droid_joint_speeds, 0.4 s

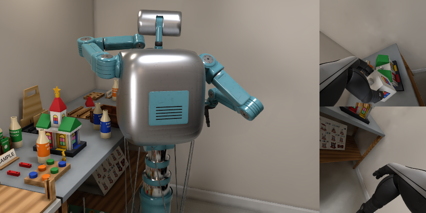R joints -45 34 23 144 31 -64 16, 249 -350 0, -9 0 -100, 100 0 -9, 96, tips 15 -12 123, 21 106 124, 4 106 125. L joints 106 20 -83 115 65 -98 92, 452 22 263, 0 0 -100, -100 1 0, 45, tips 14 -16 124, 21 -75 125, 5 -76 125. Torso joints 320. Base. Camera -1379 386 664, 92 -26 -31, -26 -97 4

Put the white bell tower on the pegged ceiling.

[0.00, 0.00, 0.00, 0.00, 0.00, 0.00, 0.00, 0.00, 0.000, 0.000, 0.000, 0.000, 0.000, 0.000, 0.000, 0.000, 0.000, -0.12, 0.06, 0.03, -0.48, -0.05, 0.58, -0.96, 0.68, 0.000, 0.000, 0.000, 0.000, 0.000, 0.000, 0.000, 0.000, 0.000, 0.000, 0.000, 0.000, 0.000]
